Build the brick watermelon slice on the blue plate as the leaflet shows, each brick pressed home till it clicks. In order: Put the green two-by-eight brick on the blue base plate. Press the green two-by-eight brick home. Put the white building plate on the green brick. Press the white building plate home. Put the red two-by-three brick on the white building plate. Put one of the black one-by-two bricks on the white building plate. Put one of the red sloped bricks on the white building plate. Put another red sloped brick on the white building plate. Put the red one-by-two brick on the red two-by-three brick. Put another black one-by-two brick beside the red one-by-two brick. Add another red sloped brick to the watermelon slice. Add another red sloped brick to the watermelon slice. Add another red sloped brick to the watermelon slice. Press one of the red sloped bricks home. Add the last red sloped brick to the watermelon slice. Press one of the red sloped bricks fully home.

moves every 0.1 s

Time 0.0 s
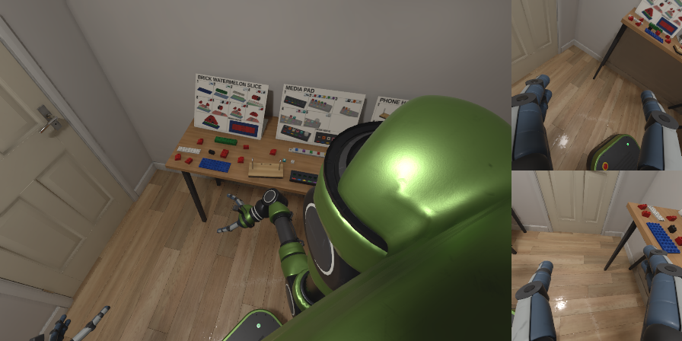C552 R468717356422550537528474593126t500425646i512574647m488574647e531658270 L362717266498551586595473518126t500575645i512426647m488426647e423654202

R501499499 L501499499
B501500497
B503500488
R501500500 B506499476
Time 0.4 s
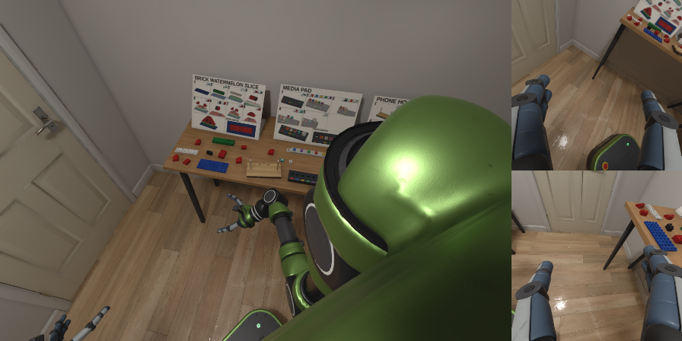C552 R468716356422550537527474592126t500425646i512574647m488574647e531658271 L362716266498551586595473518126t500575645i512426647m488426647e423654202

B510499463
B513499452
B515498442
B517497434
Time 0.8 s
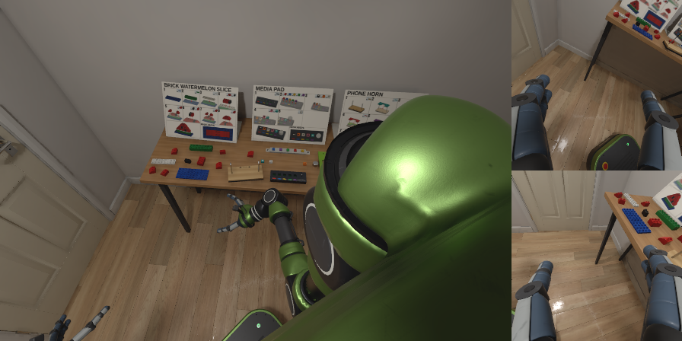C552 R469717357422551537527474593126t500425646i512574647m488574647e531658271 L362717266499551586595473518126t500575645i512426647m488426647e424654200

B519497428
L502499500 B520498423
B520497420
B521497419
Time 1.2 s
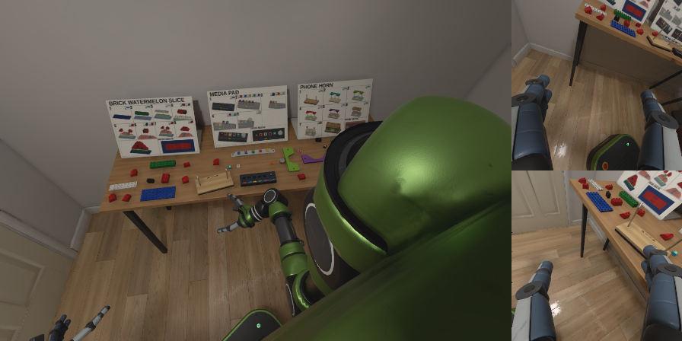C552 R469717356422551537527474593126t500425646i512574647m488574647e531658271 L362717266499551586595473518126t500575645i512426647m488426647e424654199

B521497421
B520498424
B518497429
B516498437
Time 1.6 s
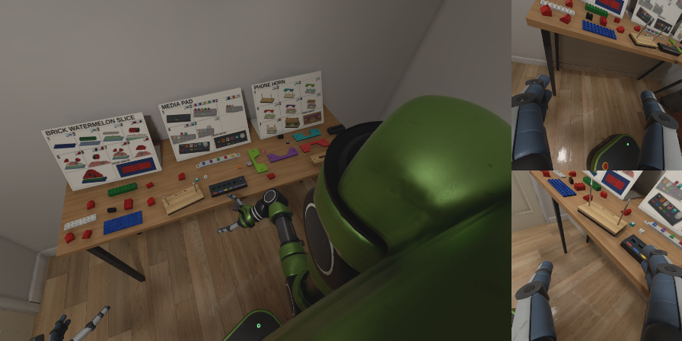C552 R469717356422551537527474593126t500425646i512574647m488574647e531658270 L362717266499551586595473518126t500575645i512426647m488426647e424654199

B514498446
B511499456
B508499467
B505500480
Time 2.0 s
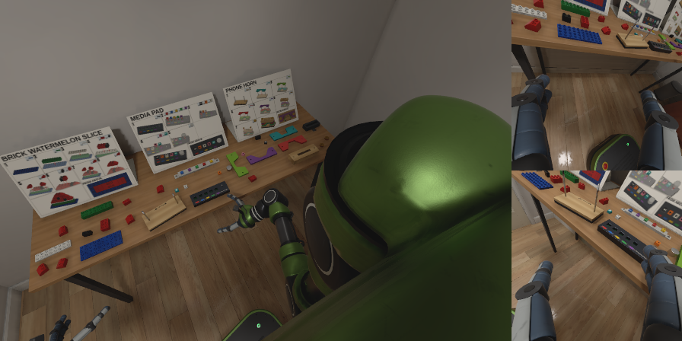C552 R469717356422550537527474593126t500425646i512574647m488574647e531658270 L362717265499551586595473518126t500575645i512426647m488426647e423654201

hold
hold
hold
hold
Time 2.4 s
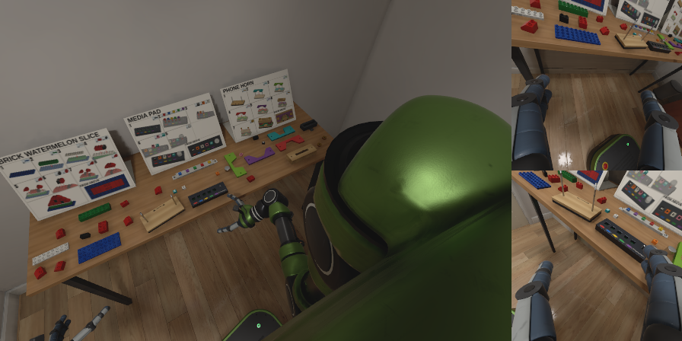C552 R469716356422550537527474593126t500425646i512574647m488574647e531658271 L362717266499551586595473518126t500575645i512426647m488426647e423654202

hold
Rt500501500i500499500m500499500 L501499500t500499500i500501500m500501500
R500497500503497499500t500509500i500491500m500491500 L500495500498500502500t500491500i500509500m500509500
R500494499508493497500t500512500i500488500m500488500 L500490499496500504500t500488500i500512500m500512500
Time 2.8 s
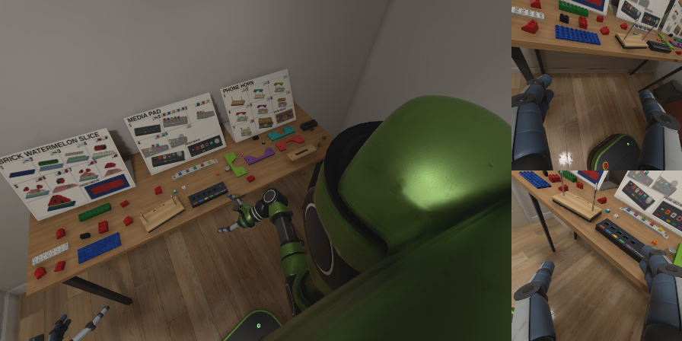C552 R468716356422550537526472593121t500430646i512568647m488568647e532658270 L362716266498552585595474518122t500570646i512431647m488431647e423654202

R497488497515486494500t500511500i500489500m500489500 L500484499492500508500t500489500i500511500m500511500
R495485495522480492500t500510499i500490499m500490499 L499481498488500512500t500489500i500511500m500511500
R492482494527475490500t500511500i500489500m500489500 L498480498485500515500t500489500i500511500m500511500
R490482493530472489500t500511500i500489500m500489500 L497481498484500516500t500489500i500511500m500511500
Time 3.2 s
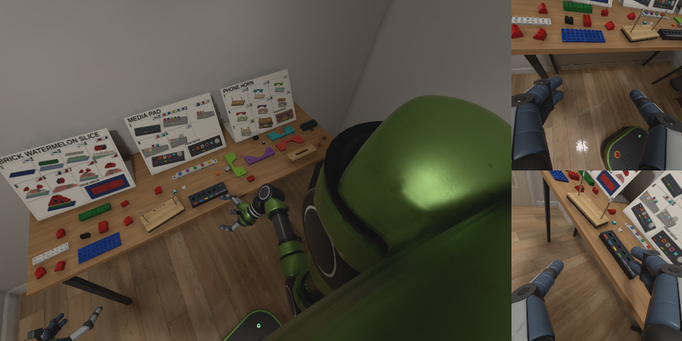C552 R466711355419549531502448586094t500444646i512555647m488555647e531658270 L361711265490563577597490520094t500556646i512445647m488445647e430656202

R488482493532471488500t500512500i500488500m500488500 L497483498484500517500t500489500i500511500m500511500
R487482492532471487500t500511500i500489500m500489500 L496485497484500517500t500489500i500511500m500511500
R487482492532471487500t500511500i500489500m500489500 L496488497484501517500t500489500i500511500m500511500
R487482491532471488500t500511500i500488500m500488500 L497491497484500516500t500489500i500511500m500511500
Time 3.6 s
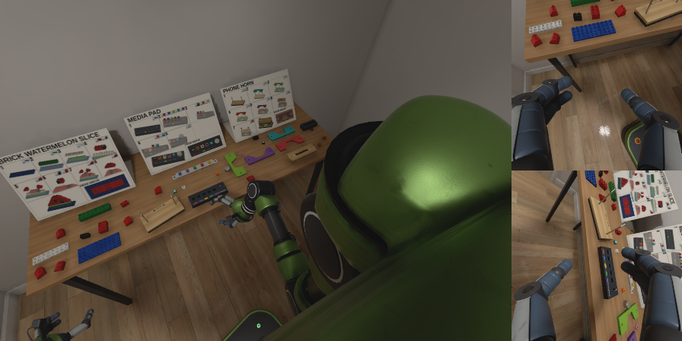C552 R462706352417552522468424556068t500457646i512542647m488542647e532658269 L359706264478573565597513520068t500543646i512458647m488458647e437658201

R486482491532470488500t500512500i500488500m500488500 L498494498487500513500t500489500i500512500m500512500
R486482491532470488500t500502500i500498500m500498500 L500497499491500509500t500488500i500512500m500512500
R486483492532471488500t500510498i500493499m500493499 Lt500488500i500512500m500512500
R486483492532471488500t500502500i500499500m500499500 L501499500498500502500t500494499i500505499m500505499
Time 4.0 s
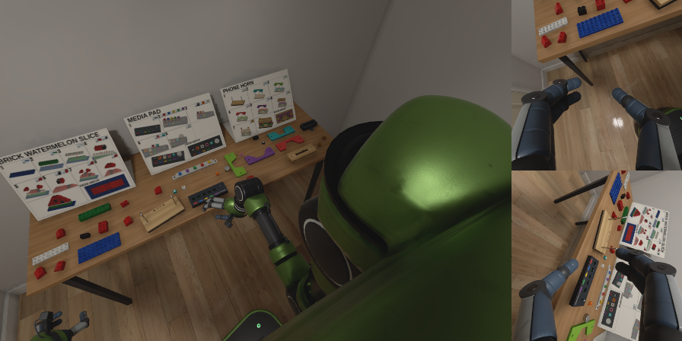C552 R457700349419557514444418511050t500466645i512533647m488533647e533658268 L358705264470576557595524518041t500530646i512471647m488471647e440658201

R485484491532471488500t500510498i500492499m500492499 Lt500497500i500503500m500503500
R485484491532471488500t500501500i500498500m500498500 Lt500494498i500504499m500504499
R486484490532471488500t500507499i500495499m500495499 Lt500487497i500510498m500510498
R486484491532471488500t500498501i500501500m500501500 Lt500497500i500502500m500502500
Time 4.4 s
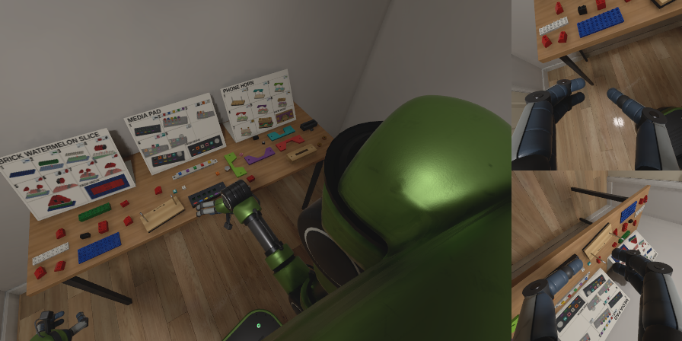C552 R452695347424564509438431462040t500472645i512529646m488529646e535658267 L359705264470577557595525518027t500521644i512477646m488477646e440658201

R486485491532471488500i500501500m500501500 Lt500503501
R486485491532471488500
R487486491532471488500
R487487491532471488500
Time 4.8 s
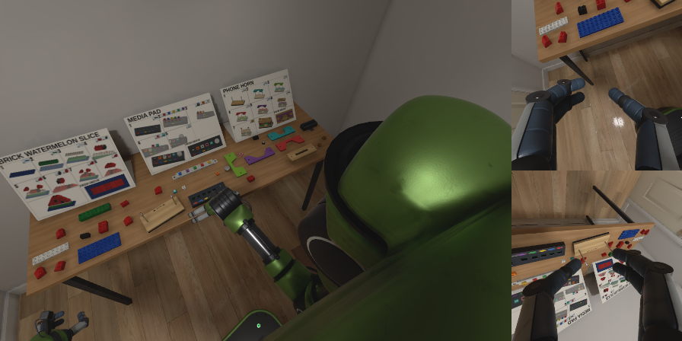C552 R447691344431572509450462422044t500469645i512530646m488530646e538658266 L359705264470577557595525518034t500526645i512475646m488475646e440658201

R488489492531472489500
R490490493529473490500
R494494494523479492500
R497496496517485494500
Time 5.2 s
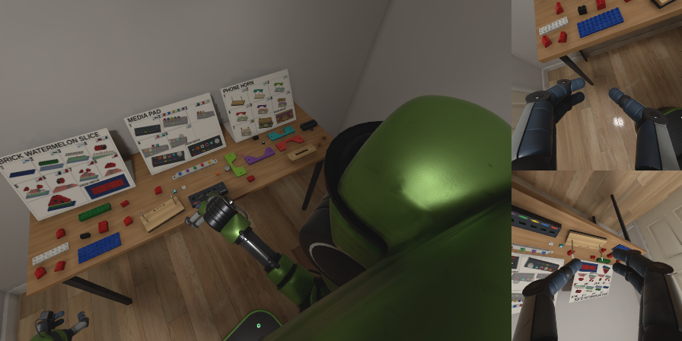C552 R444688342437576513473494404044t500469645i512530646m488530646e541658264 L359705264470577557595525518034t500526645i512475646m488475646e440658201

R499498498510492497500
hold
hold
hold
hold
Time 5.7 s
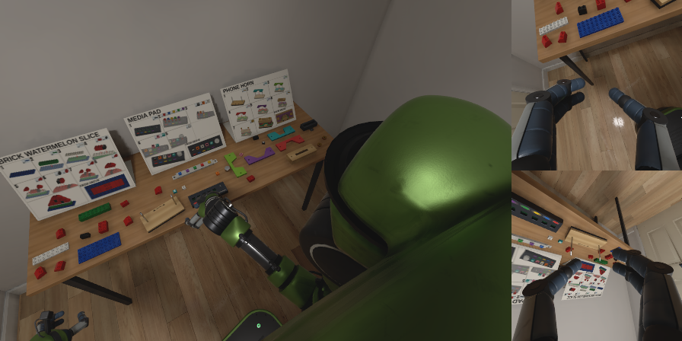C552 R444688342437576515478500403044t500469645i512530646m488530646e542657264 L359705264470577557595525518034t500526645i512475646m488475646e440658201

hold
hold
R502499499 L502499499
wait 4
B504499502
B512497507
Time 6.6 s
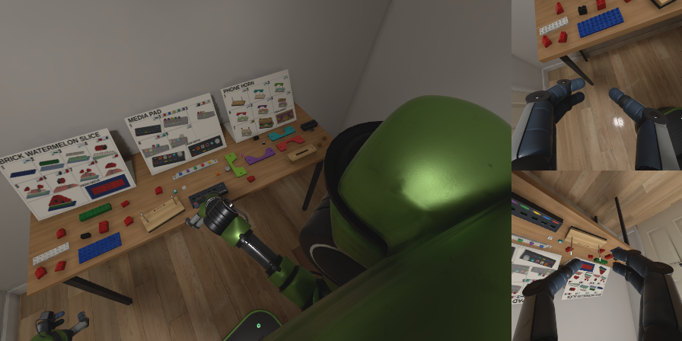C552 R444688342437576515478500403044t500469645i512530646m488530646e542657264 L359705264470576557595525518034t500526645i512475646m488475646e440658201

B522495513
B530493518
B538491523
B545489527
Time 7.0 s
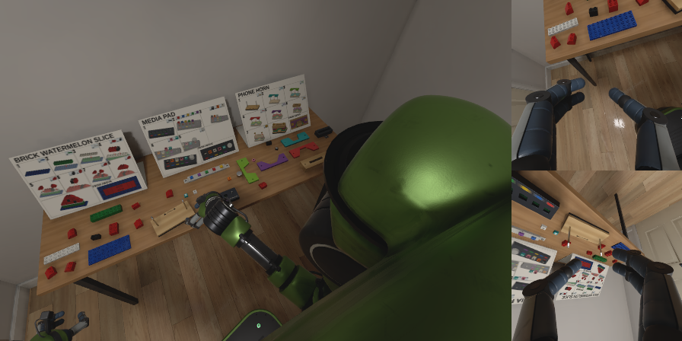C552 R443688342437576515478500403044t500469645i512530646m488530646e543657262 L358705264470576557595525518034t500526645i512475646m488475646e441658200

B551488531
B555487534
B559487536
B561486537
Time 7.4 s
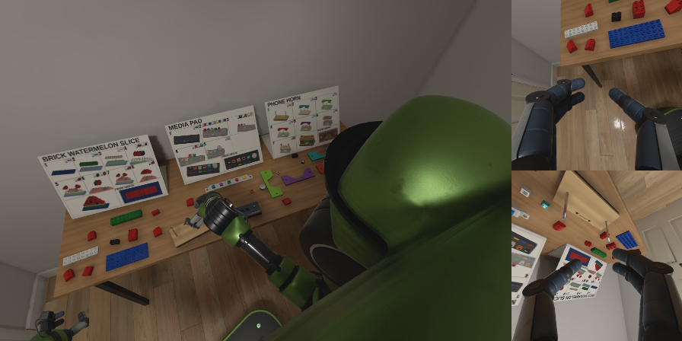C552 R443688342437576515478500403044t500469645i512530646m488530646e544657260 L358705264470577557595525518034t500526645i512475646m488475646e441658199

B562486538
B562486538
B561487537
B557487535
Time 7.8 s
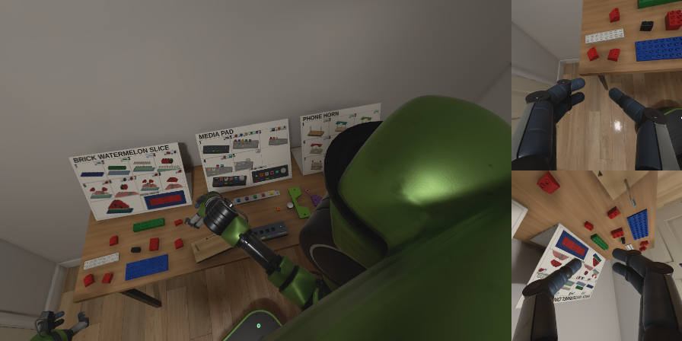C552 R444688341437576514478500403044t500469645i512530646m488530646e544657259 L359705264470577557595525518034t500526645i512475646m488475646e442658198

B553488532
B547489529
B541491525
B533492520
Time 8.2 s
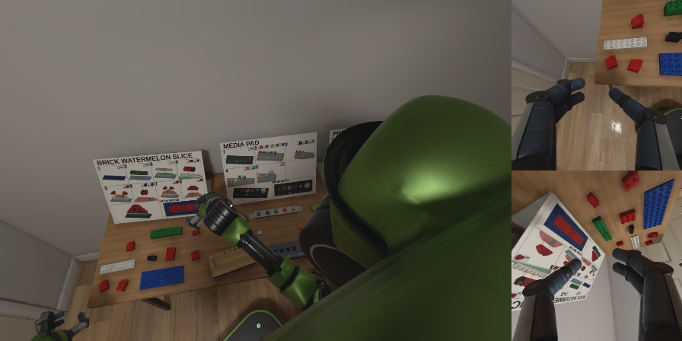C553 R444688341437576514478500403044t500469645i512530646m488530646e544657260 L359705263470577557595525518034t500526645i512475646m488475646e442658198

B525494515
B515496510
B507498505
hold
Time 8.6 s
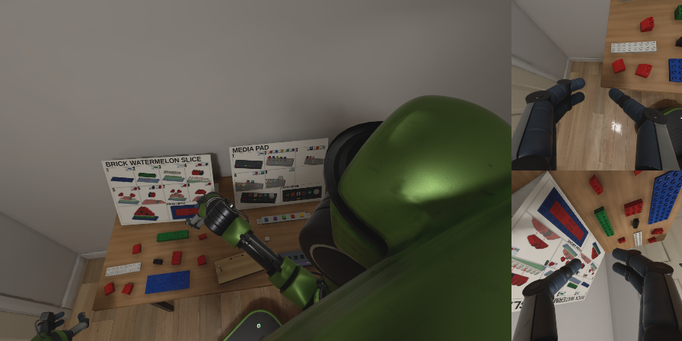C553 R445688341437577514478500403044t500469645i512530646m488530646e544657262 L360705263470577557595525518034t500526645i512475646m488475646e442658199

hold
hold
hold
hold
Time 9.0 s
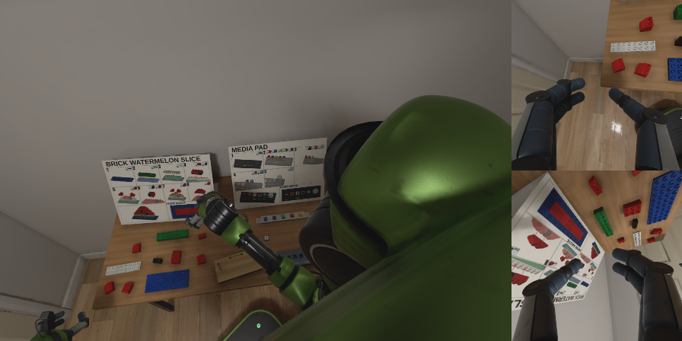C552 R444688342437576515478500403044t500469645i512530646m488530646e542657264 L359705264470577557595525518034t500526645i512475646m488475646e440658201

R498501501500499498500
R497503499500498495500
R489509499499495491500
R481516500499493487500
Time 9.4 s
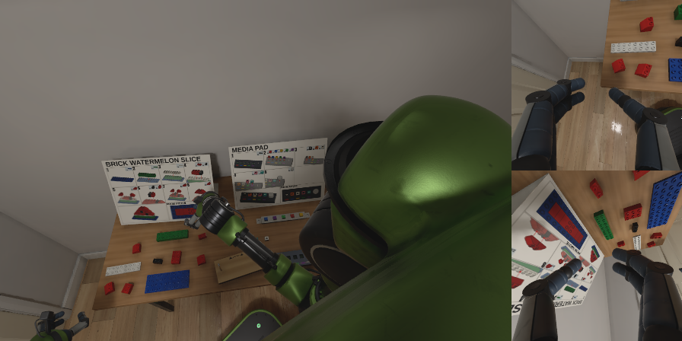C552 R442690342442580512481501402044t500469645i512530646m488530646e540658265 L359705264470577557595525518034t500526645i512475646m488475646e440658201

R471523501498491483500
R466527501498490481500
R463530501498490479500
R463532501499490479500
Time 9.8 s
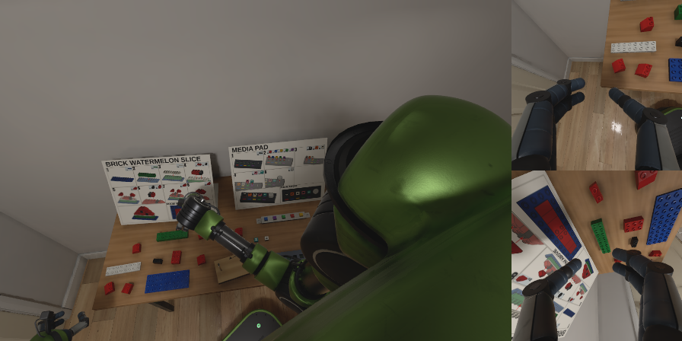C552 R431700342460591505492502400044t500469645i512530646m488530646e527658275 L359705264470577557595525518034t500526645i512475646m488475646e441658201

R463534501499490479500
R463535501499489480500
R463536501498489480500
R465536501498490481500
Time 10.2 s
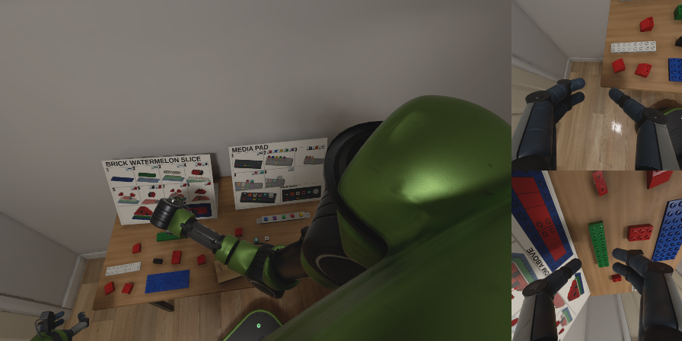C552 R419712343482598500505500400044t500469645i512530646m488530646e509655284 L359705264470577557595525518034t500526645i512475646m488475646e441658201

R470534501499491483500
R477530500499493485500
R486522499499495490500
R494514499500497494500
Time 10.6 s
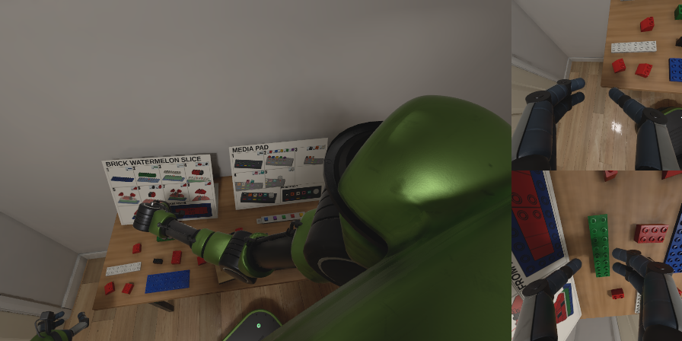C552 R412722342499600497512497401044t500469645i512530646m488530646e493648290 L359705264470577557595524518034t500526645i512475646m488475646e442658200

R499506499500498497500
R501502500
hold
hold
hold
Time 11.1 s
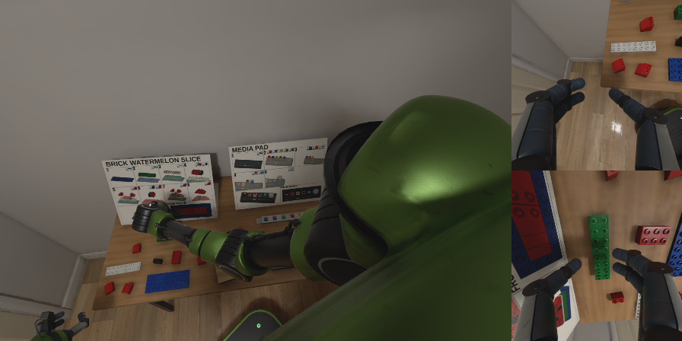C552 R411723343501600497514497401044t500469645i512530646m488530646e490647291 L359705264470577557595525518034t500526645i512475646m488475646e441658201

hold
Lt500507502i500493502m500493502
Lt500519504i500480504m500480504
Lt500536503i500463503m500463503
Lt500541498i500462499m500462499
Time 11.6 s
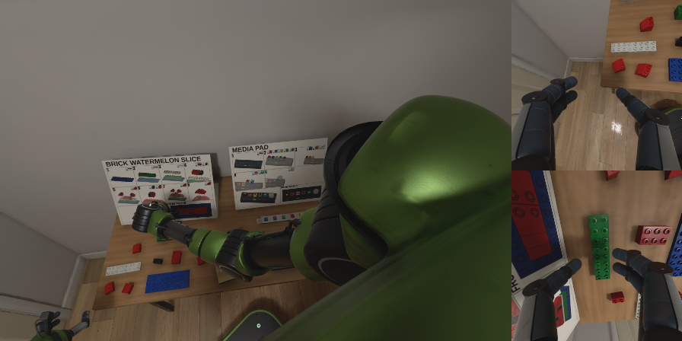C552 R411723343501600497514497401044t500469645i512530646m488530646e490647291 L359705264470577557595525518070t500544649i512457651m488457651e441658201

Lt500531496
Lt500517496i500483496m500483496
hold
hold
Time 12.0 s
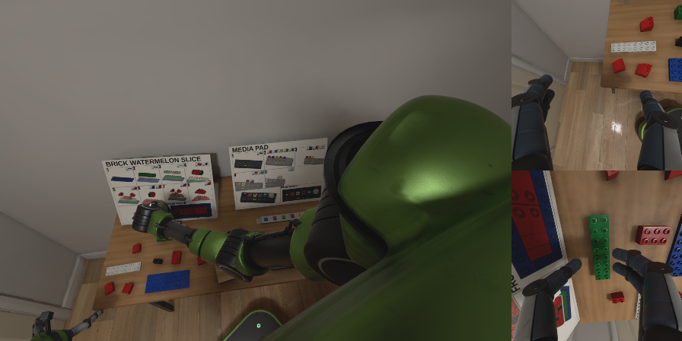C552 R411723343501600497514497401044t500469645i512530646m488530646e490647291 L359705264470577557595525518126t500575646i512428647m488428647e441658201

R501501498 Lt500496500i500503499m500503499
R501503497 Lt500488500i500511500m500511500
R501509495 Lt500488500i500511500m500511500
R501513495 Lt500489500i500511500m500511500
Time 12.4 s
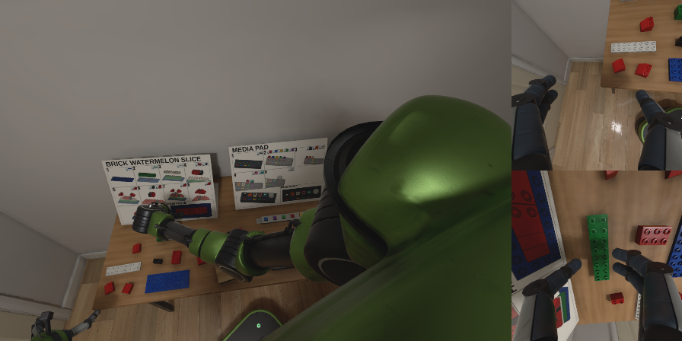C552 R411724342501600497514497401044t500469645i512530646m488530646e490647291 L359705264470577557595525518112t500565646i512436647m488436647e441658201

R502518495 Lt500489499i500510499m500510499
R502519496 Lt500489500i500510500m500510500
R502518497 Lt500489500i500511500m500511500
R501514499 Lt500488498i500512499m500512499
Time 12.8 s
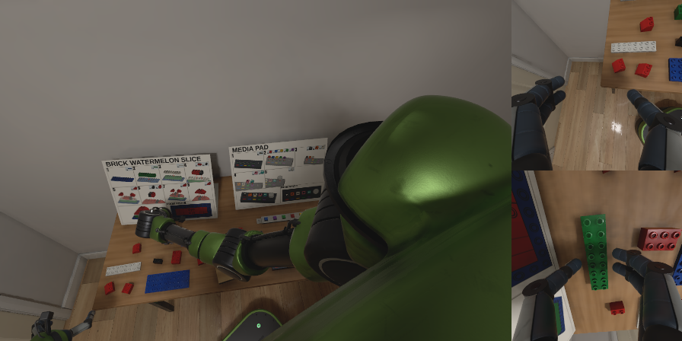C552 R411731341501600497514497401044t500469645i512530646m488530646e488646291 L359705264470577557595525518088t500553646i512448647m488448647e441658201

R501509499500501501500 Lt500488494i500511495m500511495
Lt500488489i500512490m500512490
R501502500 Lt500487486i500513485m500513485
R502500500500500500500 Lt500488489i500511488m500511488
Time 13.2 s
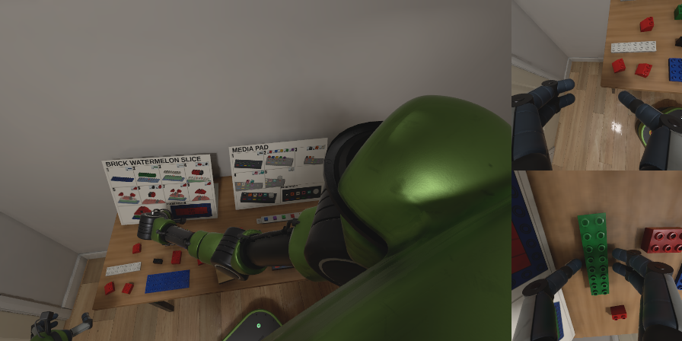C552 R411733340500600497513497401044t500469645i512530646m488530646e487645292 L359705264470577557595525518055t500537636i512464638m488464638e441658201

Lt500489494i500510493m500510493
Lt500498499i500501500m500501500
Lt500496499i500504499m500504499
Lt500495498i500504499m500504499
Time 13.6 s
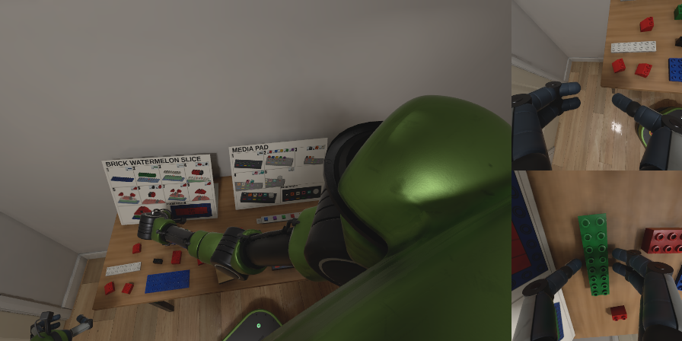C552 R411733341500600497513497401044t500469645i512530646m488530646e487645292 L359705264470577557595525518039t500528630i512472631m488472631e441658201

Rt500505500i500496500m500496500 Lt500498499i500504499m500504499
Lt500496498i500504499m500504499
Rt500505500 Lt500501501i500501500m500501500
Rt500505500i500496500m500496500 Li500499500m500499500
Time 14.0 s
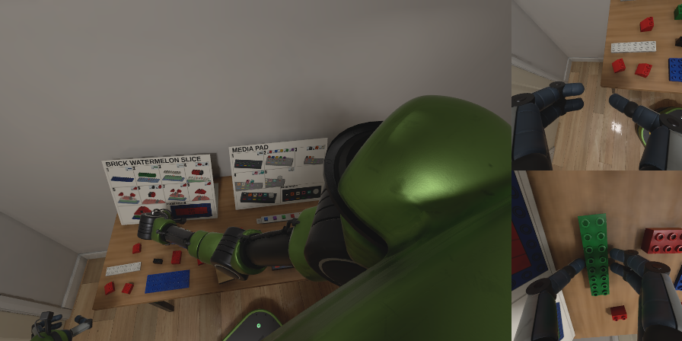C552 R411733341500600497513497401036t500474645i512527646m488527646e487645292 L359705264470577557595525518032t500525629i512476630m488476630e441658201

Rt500505500i500496500m500496500 Li500499500m500499500
Rt500505500
Rt500505500i500496500m500496500
Rt500501499i500500501m500500501
Rt500509497i500494499m500494499
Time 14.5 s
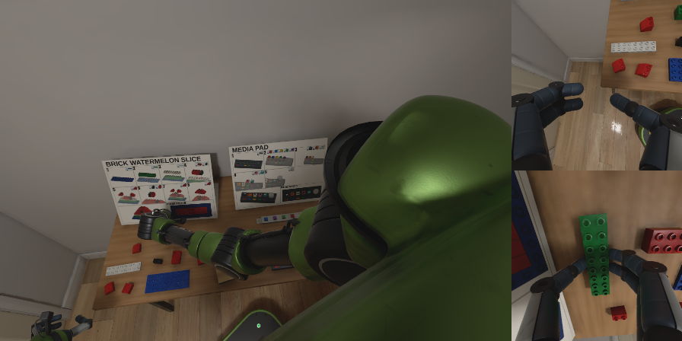C552 R411733341500600497513497401029t500478646i512524647m488524647e487645292 L359705264470577557595525518034t500526630i512475630m488475630e441658201

Rt500517493i500487496m500487496
Rt500522491i500482494m500482494
Rt500520492
Rt500520492i500482494m500482494
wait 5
R501498500
